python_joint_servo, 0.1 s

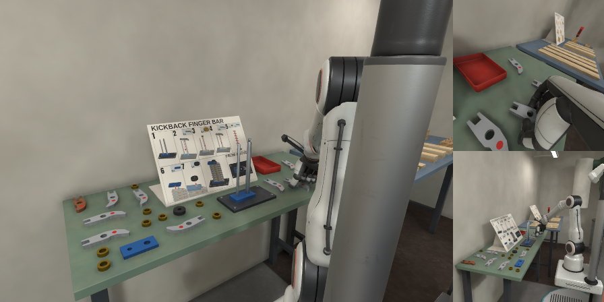R joints 48 4 119 -4 20 26, 488 -403 -3, 31 14 -94, 30 -95 -4, 15, tips 24 40 153, 25 90 155, 9 62 102, -14 57 91, -30 56 82. Torso joints 275. Base. Camera -156 380 451, 79 -53 -30, -55 -84 2
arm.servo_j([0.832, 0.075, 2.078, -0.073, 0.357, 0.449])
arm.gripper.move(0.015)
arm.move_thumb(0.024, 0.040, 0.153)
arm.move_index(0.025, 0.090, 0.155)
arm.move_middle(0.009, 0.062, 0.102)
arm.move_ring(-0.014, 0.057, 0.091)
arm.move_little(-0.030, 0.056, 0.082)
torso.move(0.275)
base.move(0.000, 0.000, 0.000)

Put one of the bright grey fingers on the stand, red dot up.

arm.servo_j([0.833, 0.078, 2.078, -0.068, 0.362, 0.443])
arm.gripper.move(0.001)
arm.move_thumb(0.026, 0.057, 0.147)
arm.move_index(0.028, 0.073, 0.148)
arm.move_middle(0.009, 0.062, 0.097)
arm.move_ring(-0.014, 0.057, 0.087)
arm.move_little(-0.029, 0.057, 0.078)
